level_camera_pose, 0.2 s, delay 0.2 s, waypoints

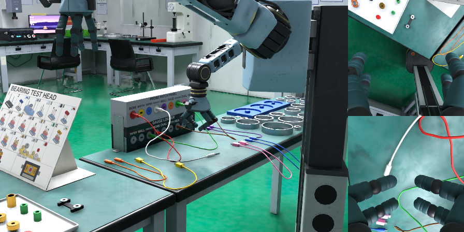R 91 441 1570, 1 100 0, -87 1 50, 21, tips 19 -19 109, 19 18 109, -19 18 109, -19 -19 109. L -237 95 1094, 0 100 0, 20 0 98, 112, tips 19 66 131, 19 -66 131, -19 -66 131, -19 66 131. Base. Camera 538, 0 24 97, 100 0 0
R523610643501600500413501550021t500500500i500500500m500500500r500500500 L441524524500600500520500598112t500500500i500500500m500500500r500500500 B500500500

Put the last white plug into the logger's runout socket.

R529623636501600499437501578021r500501500 L441524523
